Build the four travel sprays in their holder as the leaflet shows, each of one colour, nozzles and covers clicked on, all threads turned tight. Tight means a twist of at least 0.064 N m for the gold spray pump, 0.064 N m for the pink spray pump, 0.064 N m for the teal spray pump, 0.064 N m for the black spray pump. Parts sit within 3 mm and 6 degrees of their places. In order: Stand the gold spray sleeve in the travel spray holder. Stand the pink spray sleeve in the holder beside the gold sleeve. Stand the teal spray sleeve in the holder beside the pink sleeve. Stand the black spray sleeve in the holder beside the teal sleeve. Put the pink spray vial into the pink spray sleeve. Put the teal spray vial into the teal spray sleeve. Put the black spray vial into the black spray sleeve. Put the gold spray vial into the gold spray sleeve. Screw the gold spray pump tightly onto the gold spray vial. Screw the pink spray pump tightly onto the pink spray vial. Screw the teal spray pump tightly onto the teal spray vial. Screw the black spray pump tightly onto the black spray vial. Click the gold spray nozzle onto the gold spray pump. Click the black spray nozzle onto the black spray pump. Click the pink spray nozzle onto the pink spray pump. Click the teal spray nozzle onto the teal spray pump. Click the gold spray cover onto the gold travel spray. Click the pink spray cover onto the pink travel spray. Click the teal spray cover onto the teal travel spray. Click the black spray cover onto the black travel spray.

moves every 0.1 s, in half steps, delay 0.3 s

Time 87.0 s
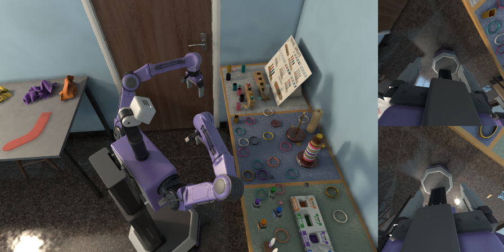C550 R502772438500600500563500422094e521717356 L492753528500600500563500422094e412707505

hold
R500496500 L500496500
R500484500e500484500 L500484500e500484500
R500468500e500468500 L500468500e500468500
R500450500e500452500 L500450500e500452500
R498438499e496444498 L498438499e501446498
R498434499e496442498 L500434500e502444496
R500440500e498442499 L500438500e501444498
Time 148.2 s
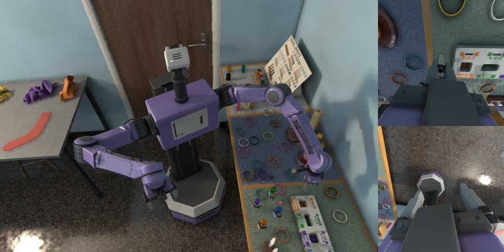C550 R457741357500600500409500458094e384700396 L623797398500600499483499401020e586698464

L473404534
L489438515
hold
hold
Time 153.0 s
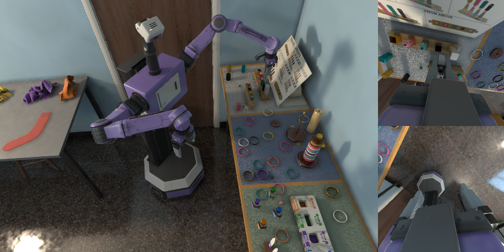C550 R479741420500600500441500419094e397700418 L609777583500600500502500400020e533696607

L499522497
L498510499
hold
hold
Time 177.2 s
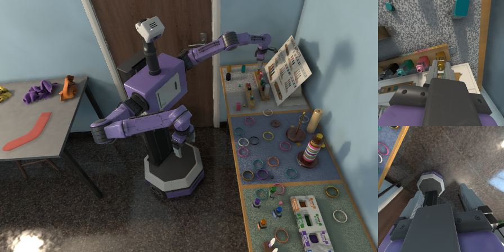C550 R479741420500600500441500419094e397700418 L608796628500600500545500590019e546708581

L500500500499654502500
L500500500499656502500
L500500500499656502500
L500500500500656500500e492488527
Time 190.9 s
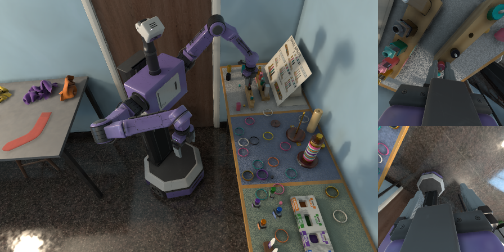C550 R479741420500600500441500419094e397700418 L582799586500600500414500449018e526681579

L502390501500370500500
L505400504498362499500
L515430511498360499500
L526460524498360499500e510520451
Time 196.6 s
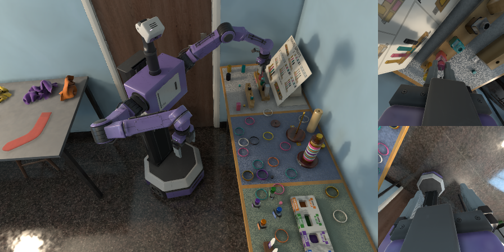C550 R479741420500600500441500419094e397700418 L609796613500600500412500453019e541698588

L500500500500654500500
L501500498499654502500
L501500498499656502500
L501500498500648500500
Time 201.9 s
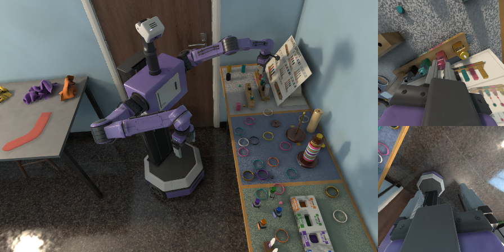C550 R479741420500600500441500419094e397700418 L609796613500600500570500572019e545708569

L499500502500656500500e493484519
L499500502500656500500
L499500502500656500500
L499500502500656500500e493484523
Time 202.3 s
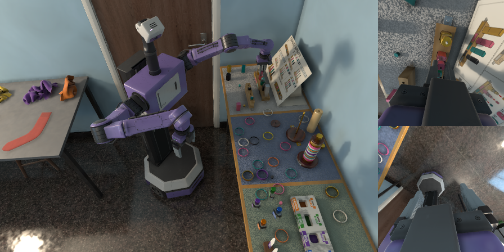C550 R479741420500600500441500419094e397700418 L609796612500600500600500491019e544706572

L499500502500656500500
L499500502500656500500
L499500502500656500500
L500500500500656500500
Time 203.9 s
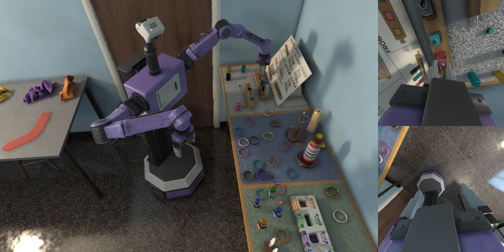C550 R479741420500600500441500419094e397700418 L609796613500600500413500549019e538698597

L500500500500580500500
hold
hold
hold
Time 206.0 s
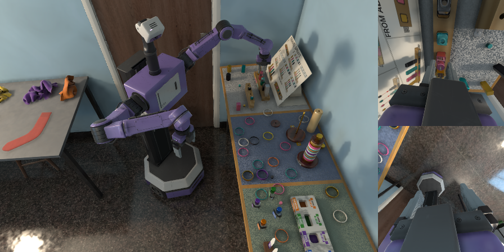C550 R479741420500600500441500419094e397700418 L609796613500600500401500489029e540698591

L498500499500344500500
L499500497500344500500
L501500498500344500500
L501500498500346500500e509518462
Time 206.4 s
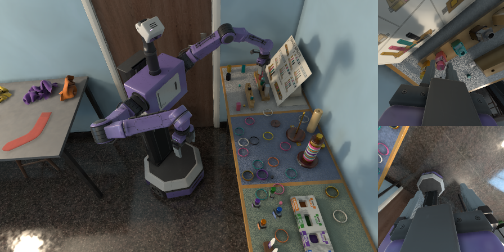C550 R479741420500600500441500419094e397700418 L608796613500600500437500423029e541699585

L501500498498346499500
L500500500498346499500
L500500500498344499500
L501500498500344500500e507518472
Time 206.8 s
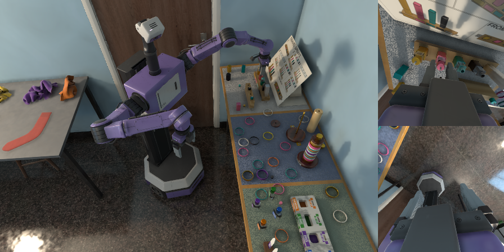C550 R479741420500600500441500419094e397700418 L608796613500600501531501405029e543702577

L503498499500344500500
L503500499500344500500
L502500501500346500500e506520478
L502500501500346500500
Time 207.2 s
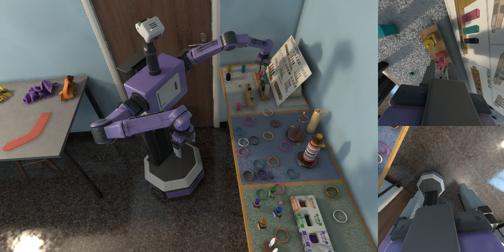C550 R479741420500600500441500419094e397700418 L609796613500600500594500465029e544705572

L502500501500372500500
L502500501500418500500
L500500500500462500484
hold
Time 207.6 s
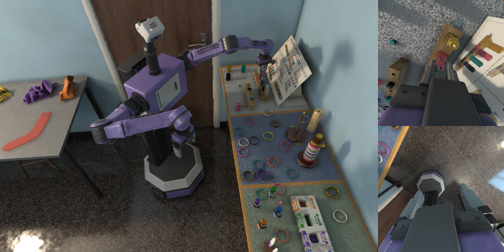C550 R479741420500600500441500419094e397700418 L609796613500600500587500550029e545708570

hold
hold
L500498500500528500500
L498498499500576500500
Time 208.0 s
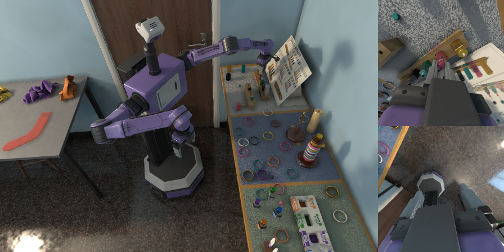C550 R479741420500600500441500419094e397700418 L609796613500600500571500570019e545708569

L498500499500620500500e497490507
L497500501500644500500
L497500501500652500500
L497500501500654500500
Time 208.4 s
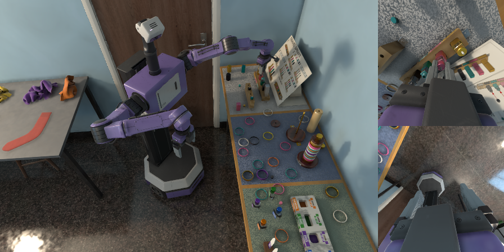C550 R480741420500600500441500419094e397700418 L609796613500600500585500552019e545707570

L497500501500656500500e495484520
L497500501500656500500
L497500501500656500500
L497500501502656501500
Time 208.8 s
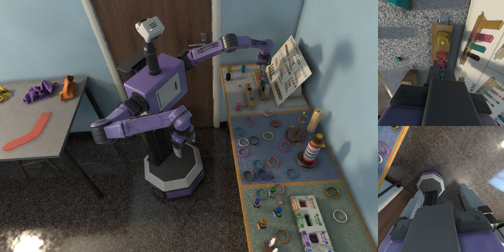C550 R479741420500600500441500419094e397700418 L609796613500600500595500469019e544704574

L499500502502656501500e493486528
L499500502502656501500
L499500502500656500500
L501500503500654500500
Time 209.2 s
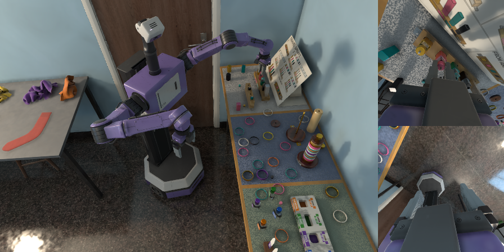C550 R479741420500600500441500419094e397700418 L608796613500600500546500411019e543702577

L501500503500654500500e490488540
L502500501500654500500
L502500501500656500500
L502500501502656501500
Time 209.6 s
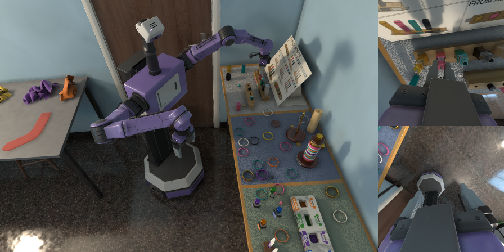C550 R479741420500600500441500419094e397700418 L608796613500600500459500409019e542700583

L502500501500656500500
L502500501500656500500e488498548
L501500498500656500500
L501500498500656500500
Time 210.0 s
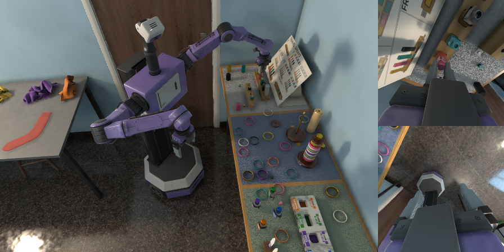C550 R479741420500600500441500419094e397700418 L609797613500600500401500485019e540698592

L501500498500656500500
L501500498500656500500
L501500498500628500504
L500500500500582500500
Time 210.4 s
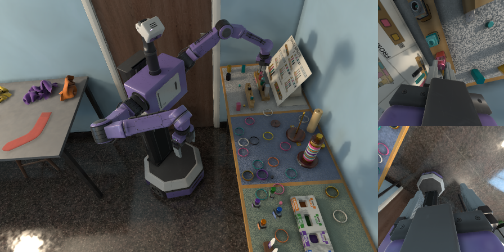C550 R479741420500600500441500419094e397700418 L609797613500600500426500567020e538699601

hold
L500500500
hold
hold
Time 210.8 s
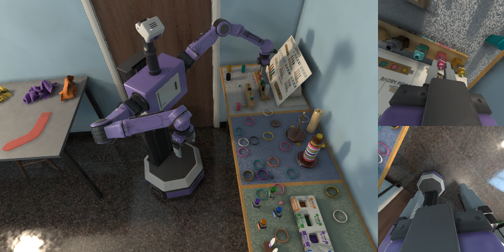C550 R479741420500600500441500419094e397700418 L609796613500600500484500599019e536700607

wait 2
L500500500500480500500
L500500500500464500500
L500500500500464500500
hold
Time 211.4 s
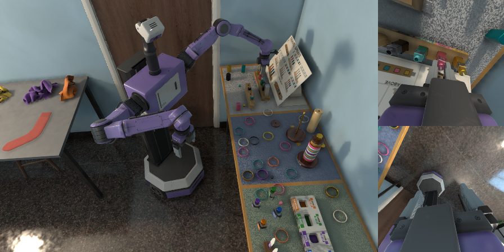C550 R479741420500600500441500419094e397700418 L609796613500600500486500599019e536700607

hold
L499500502500498500513
hold
hold
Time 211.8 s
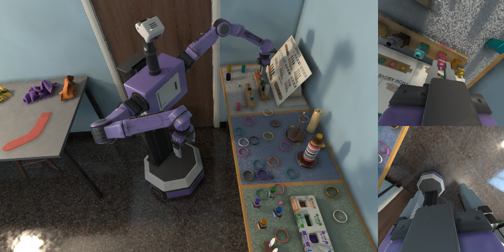C550 R479741420500600500441500419094e397700418 L609796613500600500470500595019e537700605

hold
L500496500500496500500
L500480500500478500500
L499460497500452500500e494476475
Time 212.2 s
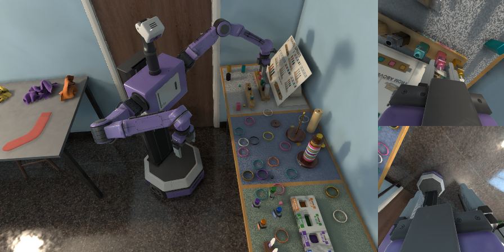C550 R479741420500600500441500419094e397700418 L609797613500600500469500595032e537700605

L498448495498416499500e493466459
L494448488500386500500
L484464464500366500500
L473480436500358500504
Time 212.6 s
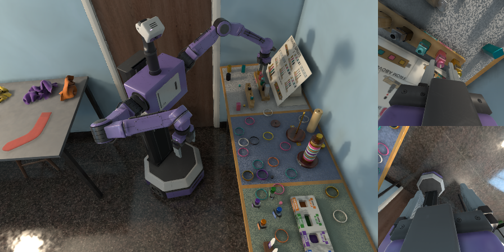C550 R480741420500600500441500419094e397700418 L609792613500600500448500586032e536697602

L457494400500356500500
L445498374500356500500
L437498357500356500500e465460359
L433500351499356502500e456470355
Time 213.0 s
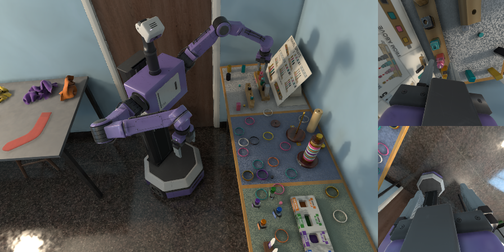C550 R480741420500600500441500419094e397700418 L605787604500600500403500524036e534690589

L433500348499356502500e449482356
L434504349497356501500e441494363
L436514355497358501500e440506370
L439524363497362501500
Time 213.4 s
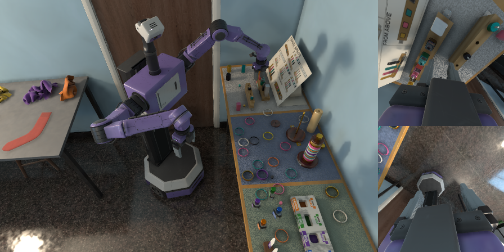C550 R479741420500600500441500419094e397700418 L596787583501600501411501454036e530685571

L450526390497386501500
L465520419499416502500
L480510457499452502500
L492504480
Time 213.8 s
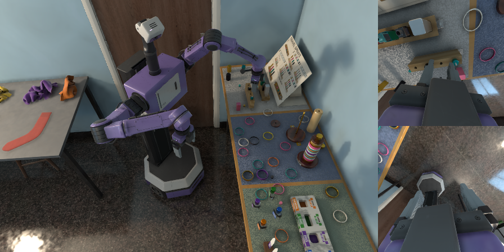C550 R479741420500600500441500419094e397700418 L586789560501600500472501404036e520685549

hold
hold
hold
L499524502
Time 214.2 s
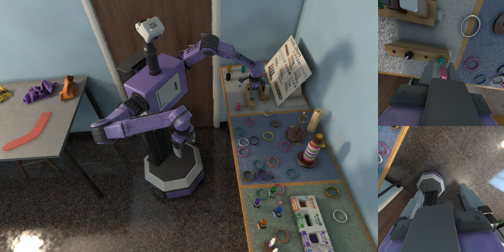C550 R479741420500600500441500419094e397700418 L582791552500600500501500400036e515687541

L499544502
L498550504
L499538502
L500520500
L498508499500500500464
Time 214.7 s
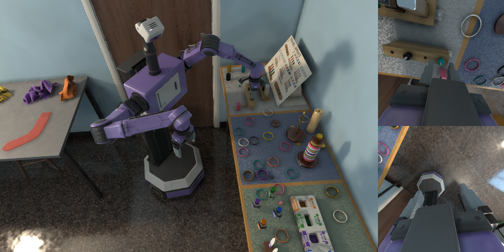C550 R479741420500600500441500419094e397700418 L582795552500600500501500400036e518689541

hold
hold
hold
L500496500500496500500
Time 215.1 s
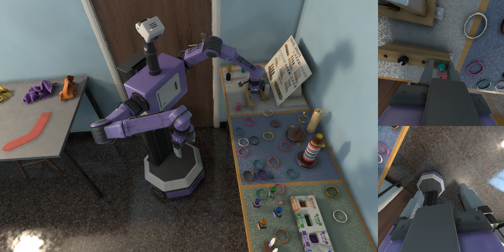C550 R479741420500600500441500419094e397700418 L582799552500600500501500400019e519690541

L500482500498480499500
L500460500498458499500
L500428500500426500500
L499402502500398500500e456462508
L500392504500380500500e457454521
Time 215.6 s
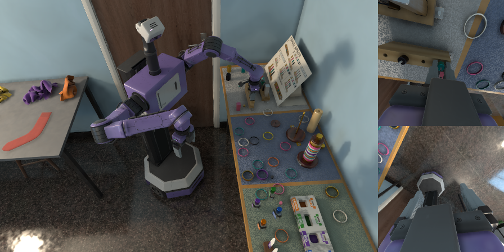C550 R480741420500600500441500419094e397700418 L582798552500600500507500400018e518689541

L506400512500370500500e466460526
L518428533500368500500
L534456558499368502500
L554482587499368502500
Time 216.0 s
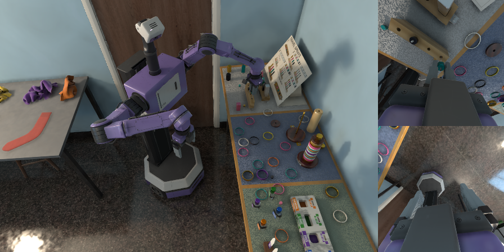C550 R479741420500600500441500419094e397700418 L582784552500600500552500414018e512684542

L568494610500368500500
L575500626500368500500e579538535
L577500632501368498500
L577502632501368498500
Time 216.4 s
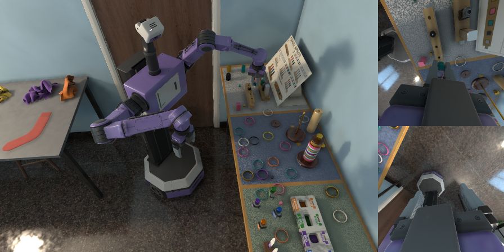C550 R479741420500600500441500419094e397700418 L587775560500600500596500473018e513683545

L573502626501370498500
L563502610503378499500e568550552
L551500588501390498500e554548539
L532500555501420498500
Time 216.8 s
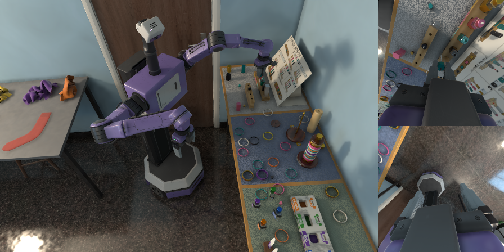C550 R479741420500600500441500419094e396700418 L601775584499600499584501555018e530691555

L518502528501450498500
L507506508
L501514503500490500500
hold
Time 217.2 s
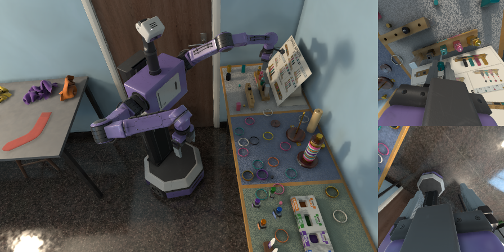C550 R480741420500600500441500419094e397700418 L609775597500600500543501590018e537697560

hold
hold
hold
hold
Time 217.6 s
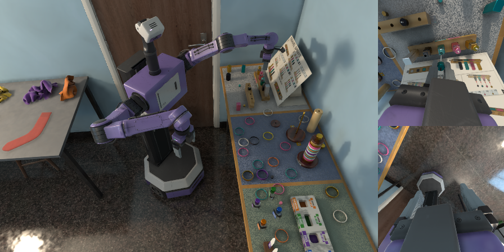C550 R479741420500600500441500419094e397700418 L609776598500600500533500594018e538698561

L498504499500500500504
L497510501
L497524501
L497538501
